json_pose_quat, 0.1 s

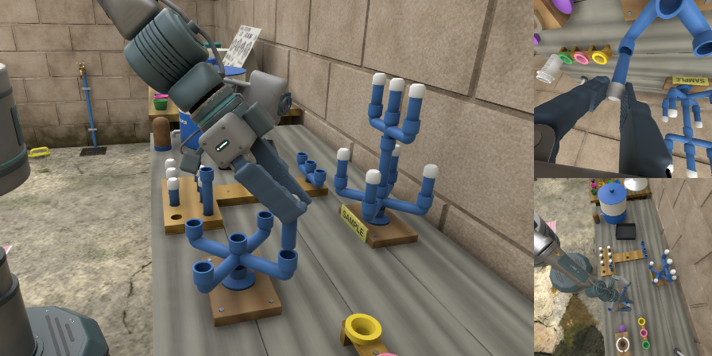R 411 -755 167, 46 -49 -74, 72 69 -1, 22. Camera 101 -1097 401, 56 73 -40, 80 -60 2
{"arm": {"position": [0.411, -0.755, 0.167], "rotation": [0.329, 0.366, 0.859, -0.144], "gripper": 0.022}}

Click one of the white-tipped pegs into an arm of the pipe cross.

{"arm": {"position": [0.411, -0.757, 0.164], "rotation": [0.331, 0.368, 0.858, -0.139], "gripper": 0.000}}
